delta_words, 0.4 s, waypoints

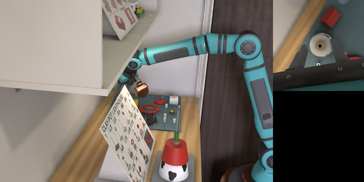R -58 682 1722, -27 89 36, 80 0 59, 56. Camera 1557, 1 37 93, 100 -3 0

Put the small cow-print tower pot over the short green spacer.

R left 1 down 8 away 3 tipaway 0 close 14
